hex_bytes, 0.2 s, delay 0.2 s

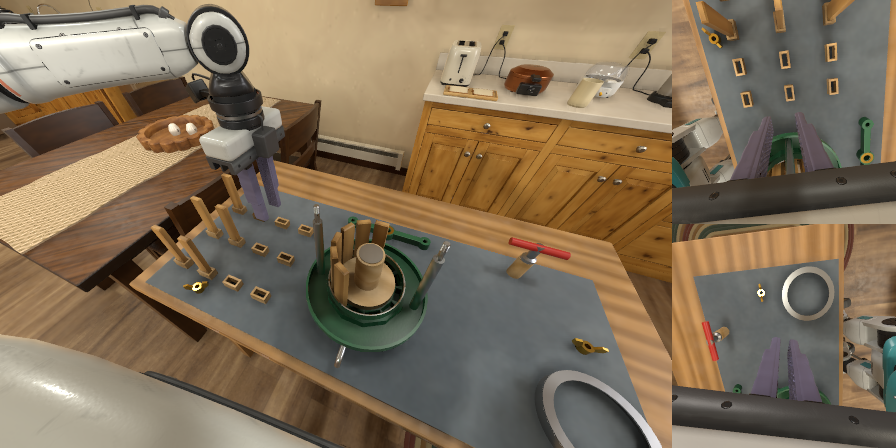R 406 207 118, 0 100 0, -62 0 -79, 12. L -134 305 343, 1 100 0, 39 0 92, 32. Base. Head 17 46. Camera 520, 0 72 70, 100 0 0

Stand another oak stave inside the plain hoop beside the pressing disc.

800800800800800800E8B9FA6D485C800800800BFE800800800800800
